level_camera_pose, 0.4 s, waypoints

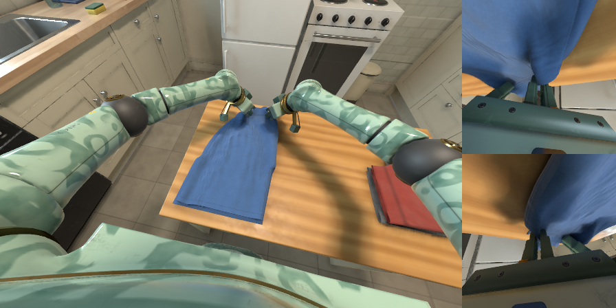R 163 465 485, -29 82 49, -86 1 -52, 8. L 78 466 506, 45 83 33, -58 -1 82, 8. Base. Camera 499, 0 85 53, 100 0 0
R541616371471582549414501448008 L519617376545583533442499582008 B500500500

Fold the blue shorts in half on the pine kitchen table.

R539607366470582549414500448006 L518607371545583533442499581006
